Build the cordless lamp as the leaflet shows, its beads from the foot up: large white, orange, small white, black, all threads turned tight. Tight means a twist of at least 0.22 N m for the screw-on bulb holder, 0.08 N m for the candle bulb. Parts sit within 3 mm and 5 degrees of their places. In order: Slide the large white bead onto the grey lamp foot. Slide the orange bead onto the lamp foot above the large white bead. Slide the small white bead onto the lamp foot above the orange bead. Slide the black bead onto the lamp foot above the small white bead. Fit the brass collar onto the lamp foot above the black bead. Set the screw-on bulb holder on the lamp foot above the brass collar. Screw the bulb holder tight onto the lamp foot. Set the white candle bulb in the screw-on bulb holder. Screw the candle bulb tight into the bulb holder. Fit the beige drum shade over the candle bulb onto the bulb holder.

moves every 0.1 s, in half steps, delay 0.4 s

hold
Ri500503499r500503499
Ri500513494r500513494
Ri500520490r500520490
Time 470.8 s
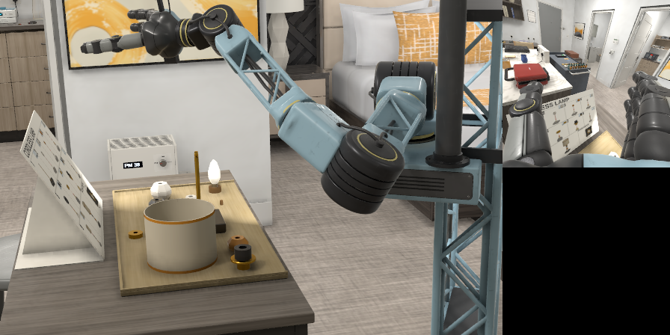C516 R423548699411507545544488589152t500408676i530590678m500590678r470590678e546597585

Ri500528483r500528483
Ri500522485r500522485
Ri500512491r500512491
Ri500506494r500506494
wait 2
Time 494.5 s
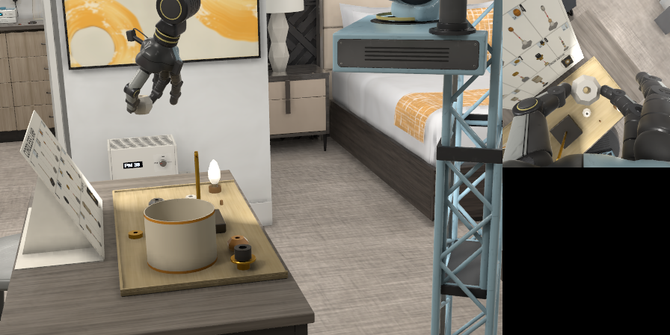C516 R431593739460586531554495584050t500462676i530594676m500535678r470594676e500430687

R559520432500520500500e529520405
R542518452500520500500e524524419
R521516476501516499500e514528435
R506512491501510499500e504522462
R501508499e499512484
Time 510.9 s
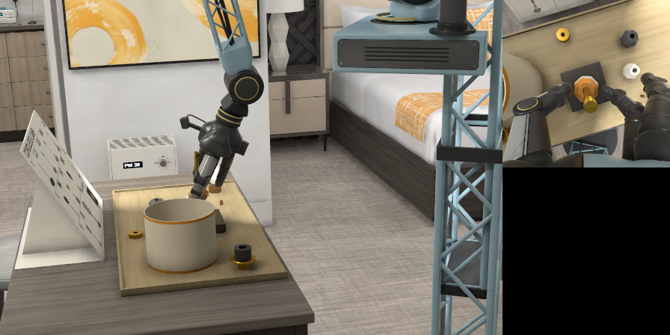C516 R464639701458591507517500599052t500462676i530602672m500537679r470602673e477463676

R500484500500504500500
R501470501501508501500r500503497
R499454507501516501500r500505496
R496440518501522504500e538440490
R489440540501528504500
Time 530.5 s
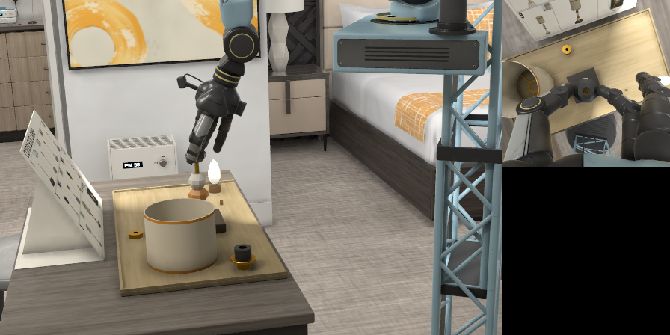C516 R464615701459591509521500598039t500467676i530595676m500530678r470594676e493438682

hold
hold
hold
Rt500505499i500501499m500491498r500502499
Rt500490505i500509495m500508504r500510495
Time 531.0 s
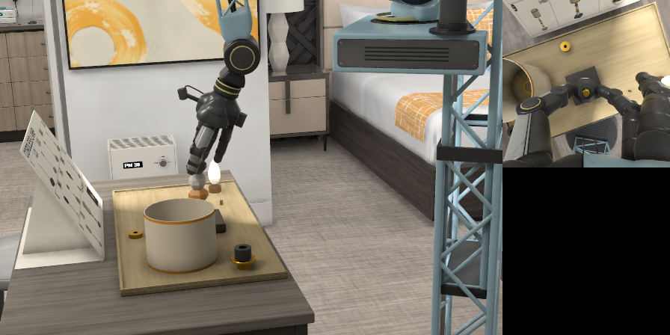C516 R464622701459591509521500598039t500467676i530595676m500530678r470594676e488444682

Rt500465506i500517491m500534505r500517491
Rt500449502i500523487m500554501r500521487
Rt500450496i500519487r500519487
Ri500514489m500527495r500515489
Rm500514496
Rt500494498
Rt500497499
Rt500502499m500497499
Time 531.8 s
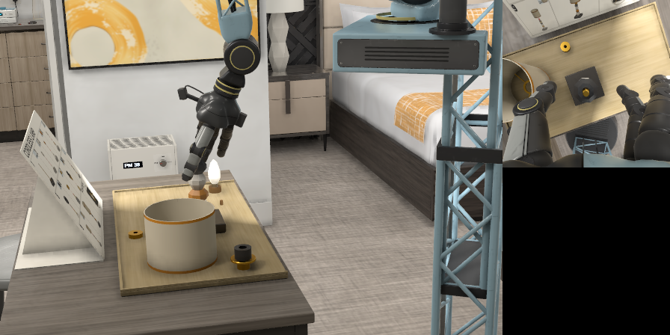C516 R464622701459591509521500598115t500431682i530614666m500569683r470613666e488444682

R500500500500500497500t500506500m500492500
R493502499501498493500t500509499m500490500
R480506494501496490500t500510499m500490500
R460512489501494487500t500509499m500490499e501502487
R436520482503492486500t500508500m500489500e494514483
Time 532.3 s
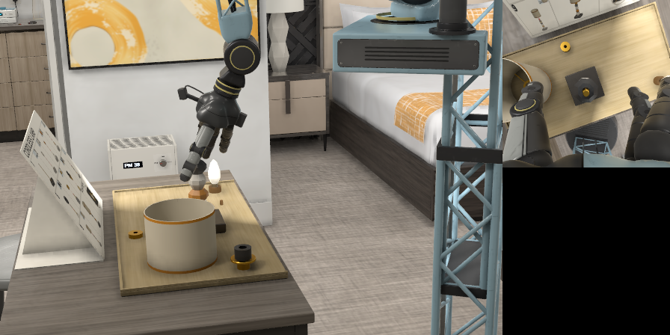C516 R464622701459591509521500598152t500409677i530624657m500589678r470624657e488444682

R418528475503492486500t500507500m500489500e486524486
R408532471503492489500t500507500m500489500e479534490
R404536472500490489500t500507500m500489500e473540496
R404538472499490487500t500507500m500489500e467548502
R412544475500490480500t500508499m500489500
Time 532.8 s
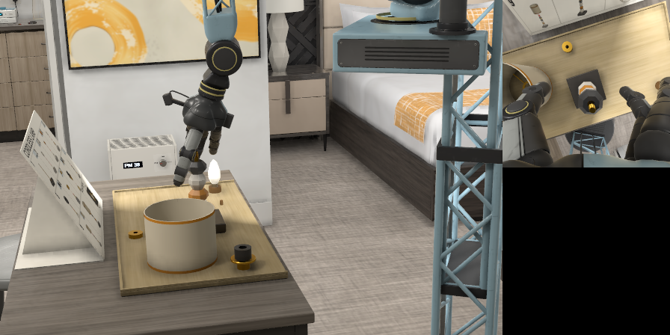C516 R456624699466594509517497598126t500423676i530624657m500572678r470624657e488445680

R428548479500488475500t500509499m500488500
R449550489498490473500t500509500m500488496e459564536
R473552496498492473500t500509500m500488490e462564533
R490550496497494477500t500509500m500489486e469556526
R497544500497496486500t500510500m500490486e476548518
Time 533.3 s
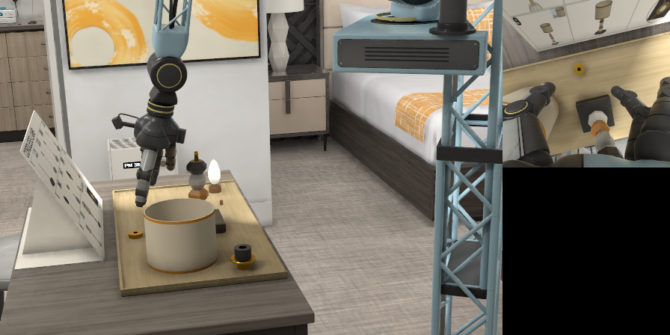C516 R435633693476597507510495599103t500431676i530624657m500557678r470624657e480456680

R500532500499498493500t500509499m500496492e484532510
R503518500t500510495m500497496
R500506500t500511490
Rt500511485
Rt500510487
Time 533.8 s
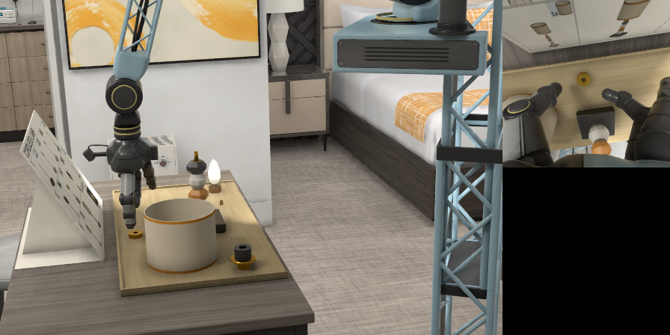C516 R426647690499600505501495600068t500445676i530624657m500536664r470624657e471472686

Rt500505498i500499501m500496499r500499501
Rt500496504i500501500m500499500r500500499
Rt500498500
R500502500t500501496m500501500r500501499
R500506500t500502498i500498501m500498499r500500501
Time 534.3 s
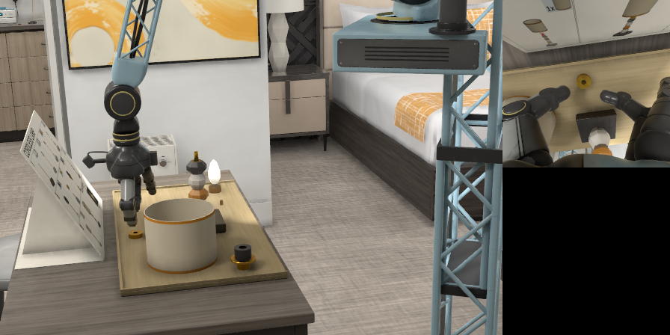C516 R426650690500600505500495600048t500462662i530624657m500533660r470624657e470474687

R500516500t500501498i500500499m500501500r500501500
R499530499t500502498i500502498
R499540499
R499542499
R500538500
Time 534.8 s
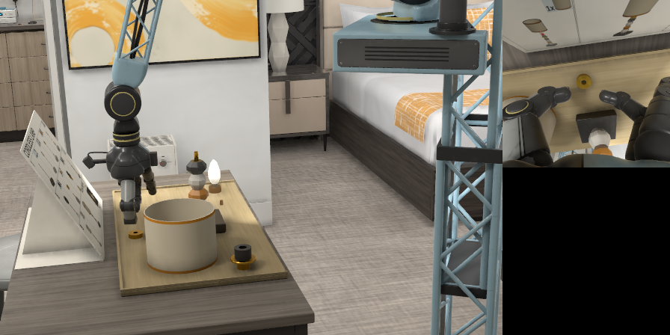C516 R426650690500600505500495600046t500463660i530623658m500532660r470625656e470475687

R500528500
R500518500
R500508500
R501504501
R501504501
